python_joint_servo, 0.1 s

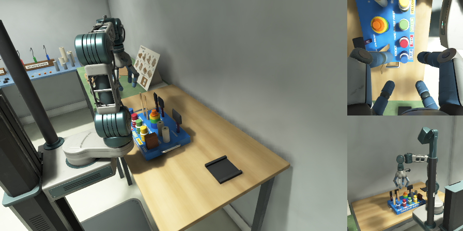R joints 32 -97 -4 98 3 87 -73, 331 187 286, 0 0 -100, -71 70 0, 71, tips 0 -45 157, 45 0 157, 0 45 157, -45 0 157. Torso joints 572. Base. Camera 132 -776 676, 35 77 -53, 88 -46 -8
arm.servo_j([0.552, -1.696, -0.077, 1.703, 0.055, 1.515, -1.277])
arm.gripper.move(0.071)
arm.move_thumb(0.000, -0.045, 0.157)
arm.move_index(0.045, 0.000, 0.157)
arm.move_middle(0.000, 0.045, 0.157)
arm.move_ring(-0.045, 0.000, 0.157)
torso.move(0.572)
base.move(0.000, 0.000, 0.000)

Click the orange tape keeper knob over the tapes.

arm.servo_j([0.557, -1.675, -0.059, 1.700, 0.033, 1.504, -1.282])
arm.gripper.move(0.070)
arm.move_thumb(0.000, -0.044, 0.157)
arm.move_index(0.043, 0.000, 0.157)
arm.move_middle(0.000, 0.044, 0.157)
arm.move_ring(-0.044, 0.000, 0.157)
